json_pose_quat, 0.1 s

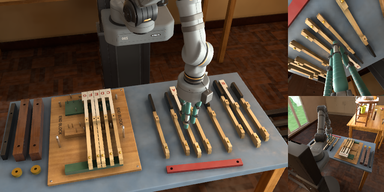R 530 143 48, 0 0 -100, 0 -100 0, 26. Base. Camera 1219 -151 840, -72 14 -67, 19 98 0
{"arm": {"position": [0.530, 0.143, 0.048], "rotation": [0.000, 1.000, 0.000, -0.002], "gripper": 0.026}, "base": [0.000, 0.000, 0.000]}

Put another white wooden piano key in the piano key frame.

{"arm": {"position": [0.531, 0.143, 0.031], "rotation": [0.000, 1.000, 0.000, -0.001]}}
